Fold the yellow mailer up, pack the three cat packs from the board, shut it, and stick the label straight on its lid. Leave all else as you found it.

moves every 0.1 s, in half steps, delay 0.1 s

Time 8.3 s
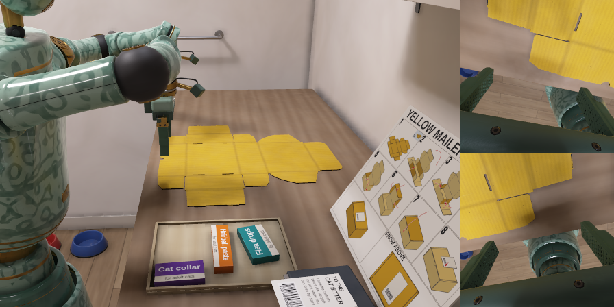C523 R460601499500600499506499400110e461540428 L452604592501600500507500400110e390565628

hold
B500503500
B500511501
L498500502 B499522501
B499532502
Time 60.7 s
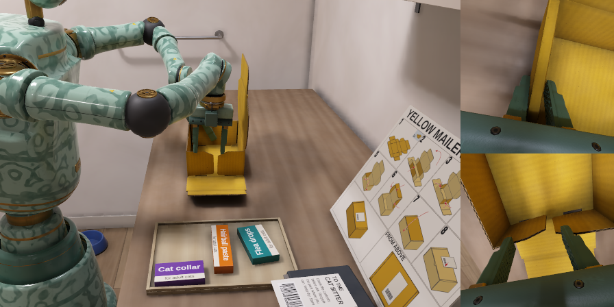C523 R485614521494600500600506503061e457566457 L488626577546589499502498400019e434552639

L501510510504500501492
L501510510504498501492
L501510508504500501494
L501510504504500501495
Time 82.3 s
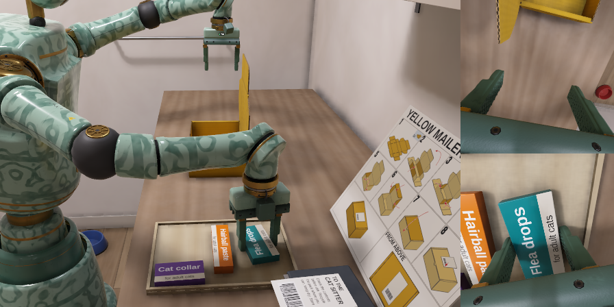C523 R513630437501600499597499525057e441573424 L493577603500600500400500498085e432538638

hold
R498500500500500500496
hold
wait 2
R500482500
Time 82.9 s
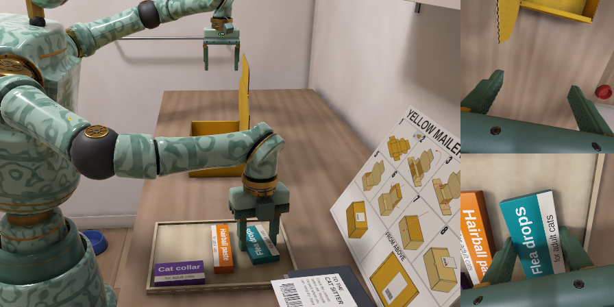C523 R513630436502600499597499525054e441573424 L493577603500600500400500498085e432538638

R500460502
R497432507
R490418516
R478432542500504500500e497462490
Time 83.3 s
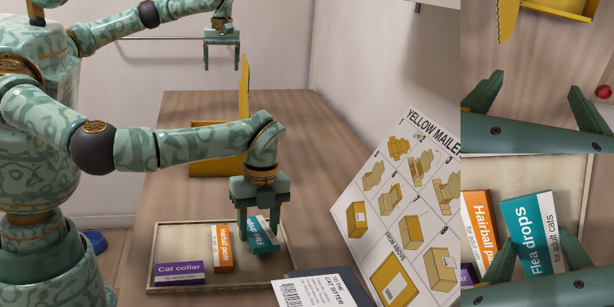C523 R513622437502600499597498525054e441570423 L493577602500600501400500498085e432538638

R464456568500510500500
R458472581500512500500
R456478585500512502500
R454480588500510502500
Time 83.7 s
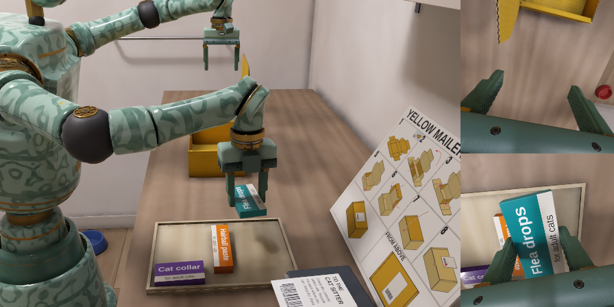C523 R506610450503600499598498520054e439563421 L493577603500600500400500498085e432538638

R454480588500510502500
R454478588502510500500
R454480588502510500500
R459482589500512502500
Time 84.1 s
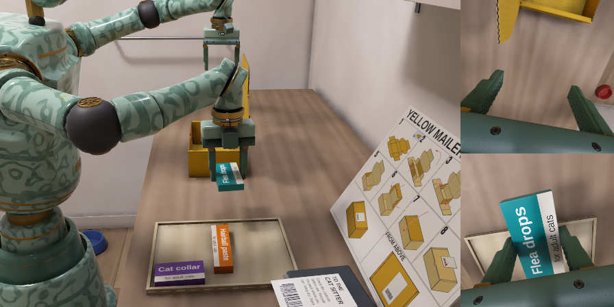C523 R496606469502600499599498512054e441560423 L493577603500600501400500498085e432538638

R463482592500510502500
R470486596500506500500
R478490596502504500500
R488494597
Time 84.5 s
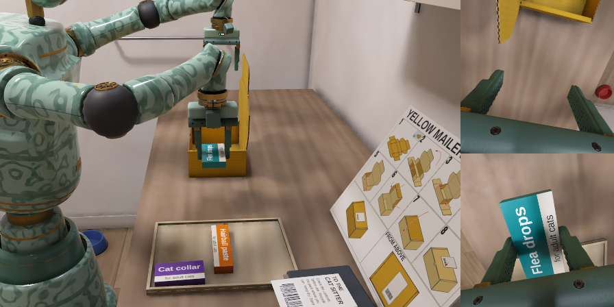C523 R488603489501600498600499505054e447555431 L493577603500600501400500498085e432538638

R494498598
R497498600
R497498600
R496498598
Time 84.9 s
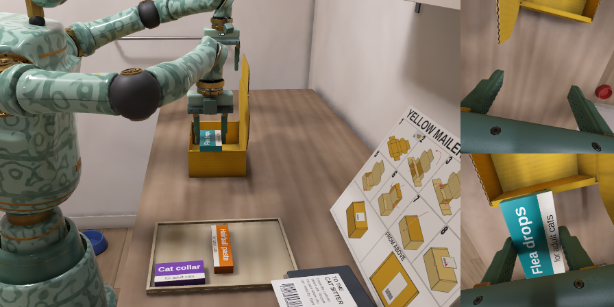C523 R487602511501600499600499504054e455553447 L493577603500600501400500498085e432538638

R496498598
R496500598
R496504598
R500520593
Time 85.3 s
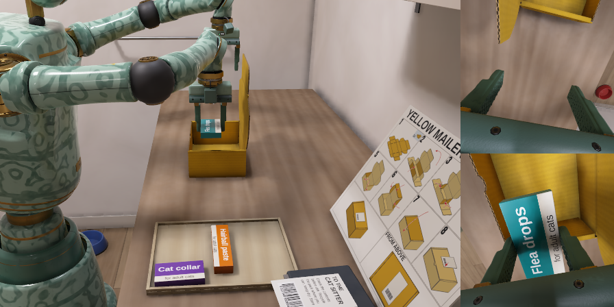C523 R486602533501600499600499504054e459552467 L493577603500600501400500498085e432538638

R502536581
R501526546
R500508514
hold
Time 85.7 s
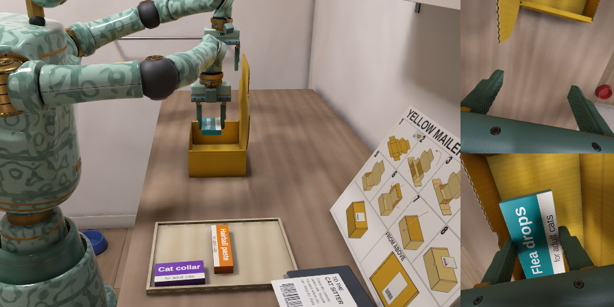C523 R487608550501600498600499504054e458555484 L493577603500600500400500498085e432538638

hold
R500526500
R500552500
R498560498
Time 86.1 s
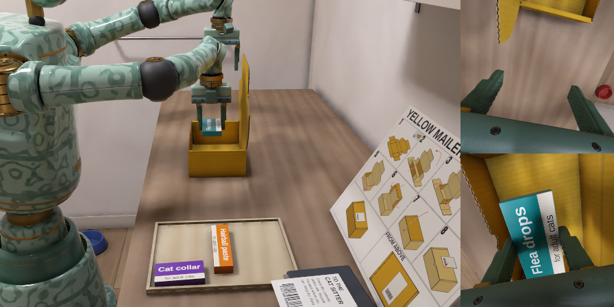C523 R487610550501600499600499504054e458557484 L493577603500600500400500498085e432538638

R498558498
R498560500
R498558500
R498542498
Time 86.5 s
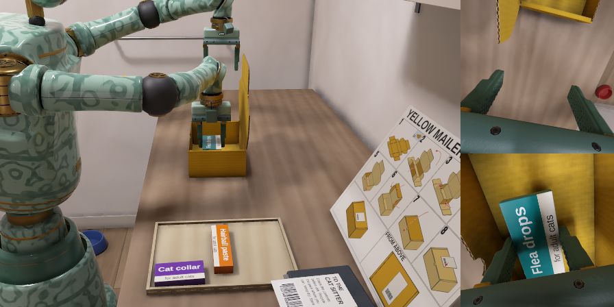C523 R487624550501600499600499504054e458565484 L493577603500600500400500498085e432538638

R498524498
R500512500
R500508500500500500518
R498504500
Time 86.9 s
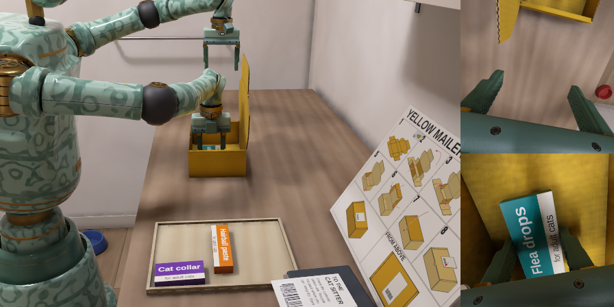C523 R487630550501600499600499504054e457570484 L493577603500600500400500498085e432538638

hold
hold
hold
hold
R500454500
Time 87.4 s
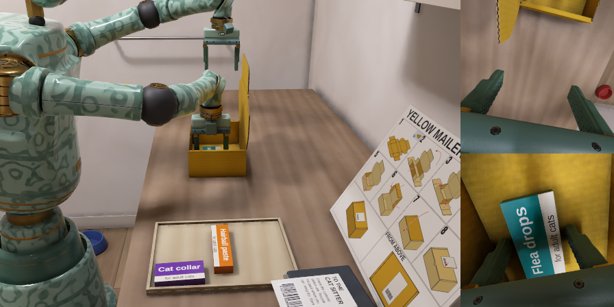C523 R487631550501600499600499504072e457570485 L493577603500600500400500498085e432538638

R502412498
R500402488
R498410472
R498428444
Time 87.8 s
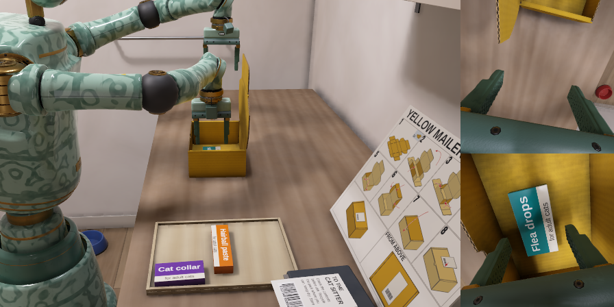C523 R487617549502600499600498504072e459561483 L493577603500600500400500498085e432538638

R498450419
R500470405
R501482399
R501492397
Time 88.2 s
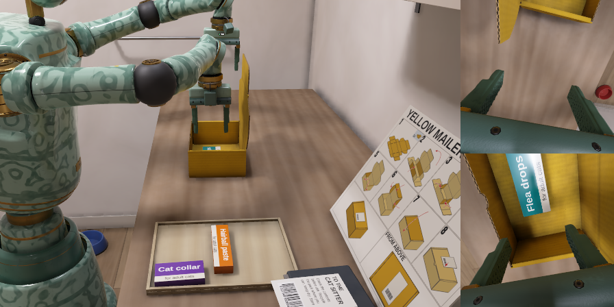C523 R487605533502600499600498504072e459554466 L493577603500600500400500498085e432538638

R501498397
R501500397
R500502395
R500502395
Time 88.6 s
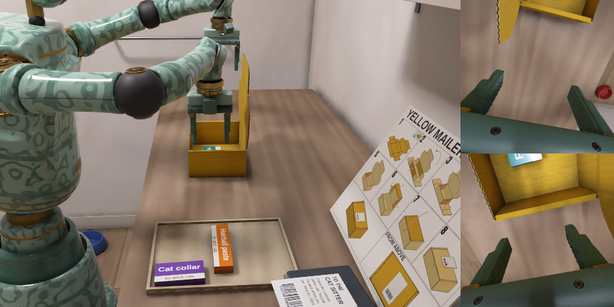C523 R487603511502600500600498504072e455554446 L493577603500600500400500498085e432538638

R499502397498502500500
R493502402498514500500
R490504406498528500500
R484506409498540500500
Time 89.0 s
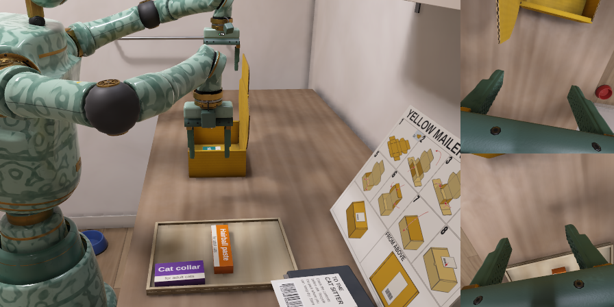C523 R486604488502600499600498500072e446555428 L493577603500600500400500498085e432538638

R481506412500548500497
R481506412500550500500
R481506412498550502500
R479508414498550502500
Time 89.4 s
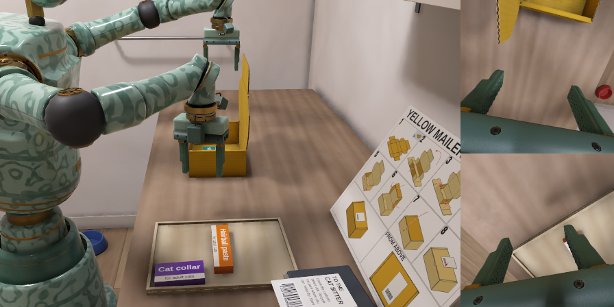C523 R483606468502600499594498466069e434555415 L493577603500600500400500498085e432538638

R477508414500550500500
R477508412500550500500
R479508412498550500497
R479508412498550500500
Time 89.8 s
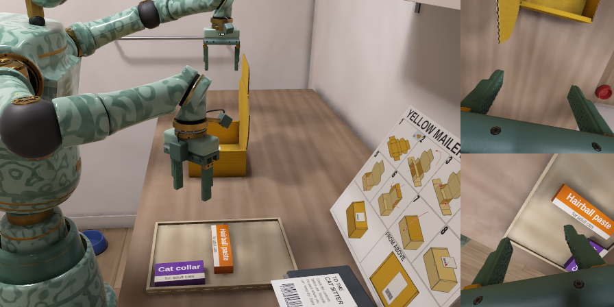C523 R478608449500600499574499432069e421555405 L493577603500600500400500498085e432538638

R479508414498550500500
R479506414498550500500
R479506412498550500500
R479508412500550500500
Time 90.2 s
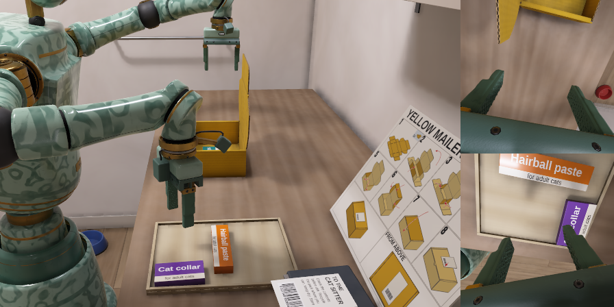C523 R473610429499600498542499409066e409557399 L493577603500600500400500498085e432538638

R480508420500546500500
R487504451498528500500
hold
R500498500
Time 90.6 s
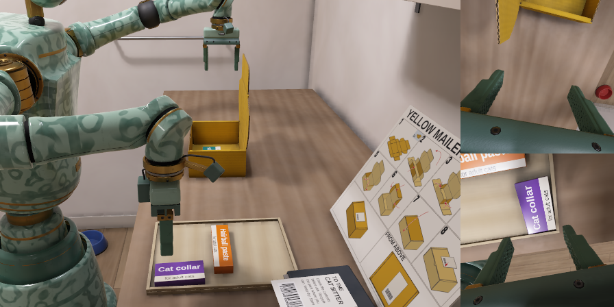C523 R470611413499600499512499401066e400557396 L493577602500600501400500498085e432538638

hold
R502504500
R516530502
R529560502
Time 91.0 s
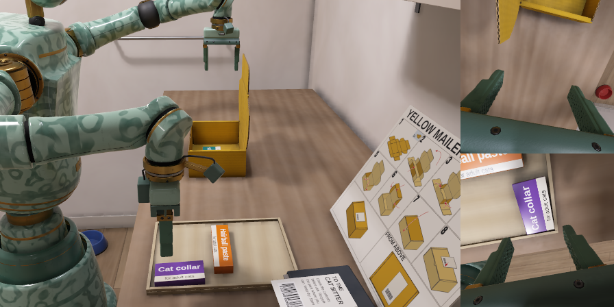C523 R470612413499600499511499401066e401558397 L493577602500600501400500498085e432538638

R523568503
R510562501
R504542499
R500524500
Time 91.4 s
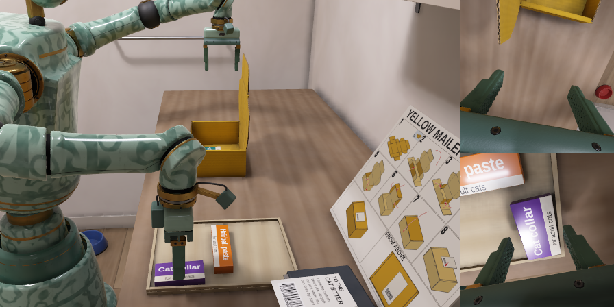C523 R475625413498600498511499401066e406560398 L493577602500600501400500498085e432538638

hold
hold
hold
R500498502500500500496
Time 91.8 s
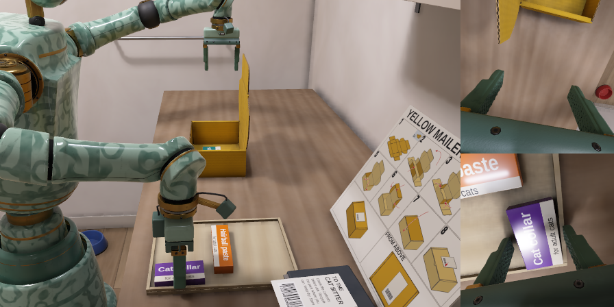C523 R475628413499600498512498401066e406560398 L493577603500600501400500498085e432538638

hold
R498500500500500500496
hold
R498500500500500498496
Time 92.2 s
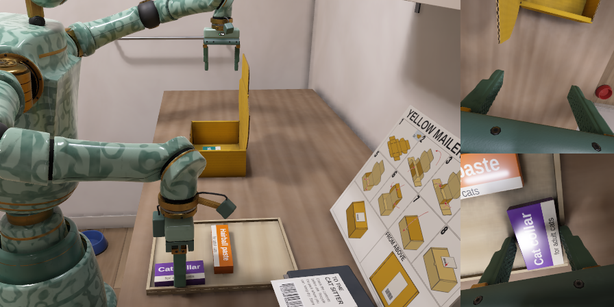C523 R475629413498600498512498401058e407560398 L493577603500600500400500498085e432538638

R500498500
R500498500500500500496
hold
R498498500500500500496
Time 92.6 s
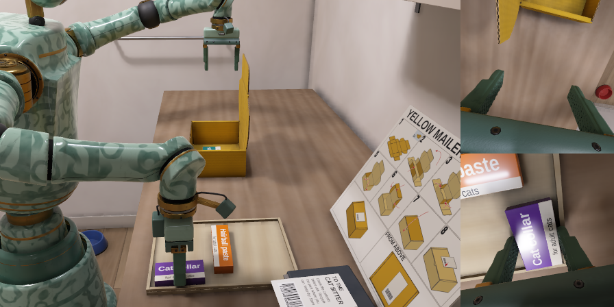C523 R475629413499600498512498401051e406560398 L493577603500600500400500498085e432538638

hold
hold
R500500500
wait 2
R500482500
R500460502
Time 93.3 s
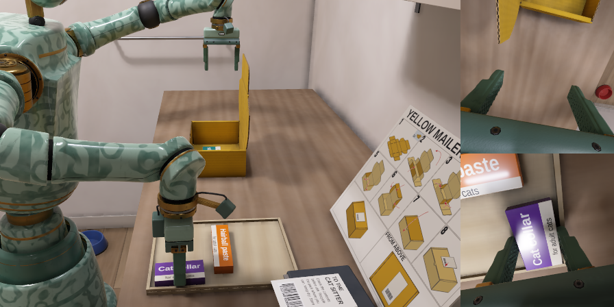C523 R475628413499600498512498401051e406560398 L493577602500600501400500498085e432538638

R499436506500498500500
R500426514500494500500
R504444530500482502500
R507470545500470502500
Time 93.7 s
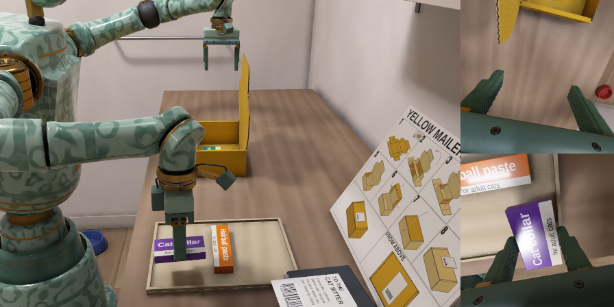C523 R475615416500600498515498401051e405558398 L493577602500600501400500498085e432538638

R510484555500466500500
R509490557500466500500
R509490559502466500500
R509490559502466500500
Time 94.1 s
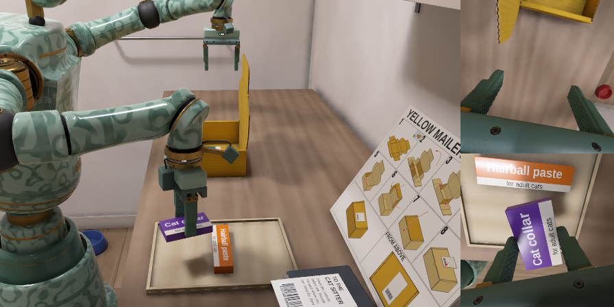C523 R477611428499600498540498409051e411558400 L493577603500600501400500498085e432538638

R509490559500466500500e533490515
R509490559500466500500
R509488559500466500500
R509490559502466500500
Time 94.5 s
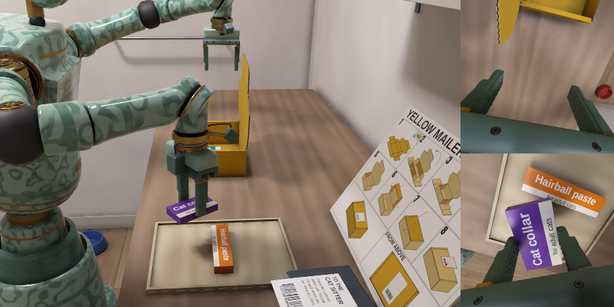C523 R480609441500600498563498422051e418556403 L493577603500600501400500498085e432538638

R509490557502468500500
R509490557500468500500
R509490559500466500500
R509490559502466500500
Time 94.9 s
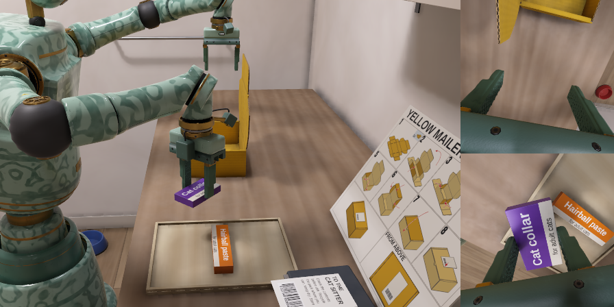C523 R482607454500600498581498441051e426556408 L493577602500600501400500498085e432538638

R509490559502466500500
R507488560500466500500
R507488558500466500500
R509490557500466500500
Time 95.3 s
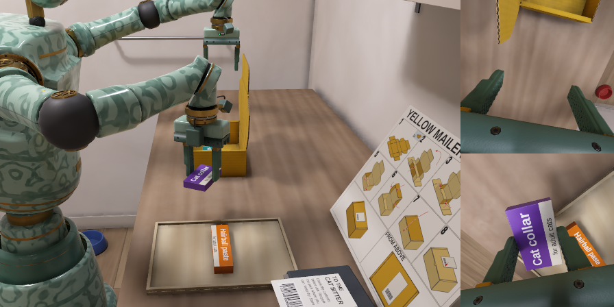C523 R484605468501600498594499465051e434555415 L493577602500600501400500498085e432538638

R509490559500466500500
R509490559502466500500
R507492560502466500500
R503492562500468500500
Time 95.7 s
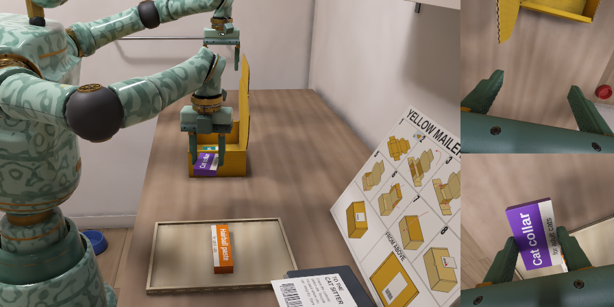C523 R486603481501600499600499491051e442555423 L493577603500600501400500498085e432538638

R503492572500480500500
R503494587502492500500
R500496595
R498498597
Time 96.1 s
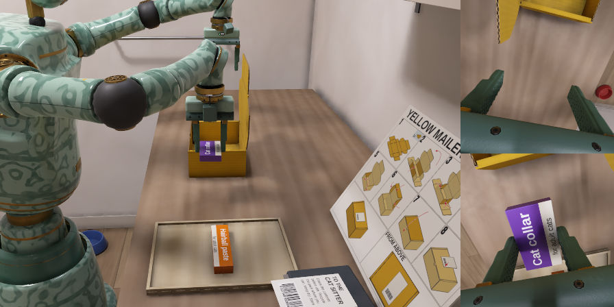C523 R487602498501600499600499504051e449554434 L493577603500600501400500498085e432538638

R496498598500500498500
R496498596
R496498596
R496500598
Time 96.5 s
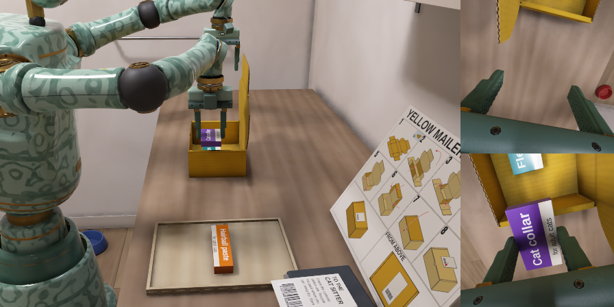C523 R487602520501600498600499504051e457552452 L493577603500600501400500498085e432538638

R496500598
R496504596
R499520591
R500534581
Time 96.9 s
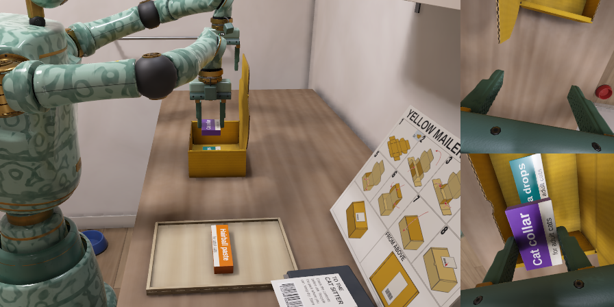C523 R486603541501600498600499504051e459551473 L493577603500600501400500498085e432538638

R501526546
R500508514
hold
hold
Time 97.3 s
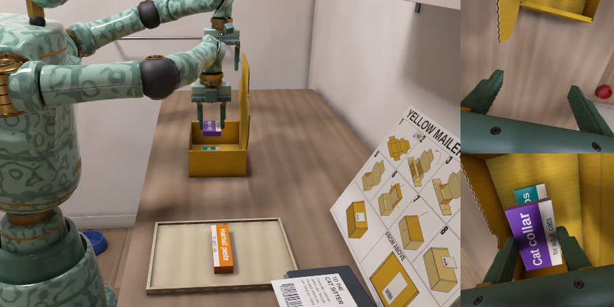C523 R487607550502600499600498504051e458555484 L493577603500600501400500498085e432538638

hold
hold
R500528498
R498556498
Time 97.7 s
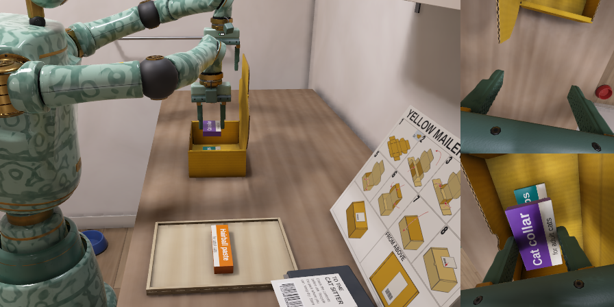C523 R487608550502600499600498504051e458555484 L493577603500600500400500498085e432538638

R498566500
R500562500
R498544500
R498526498
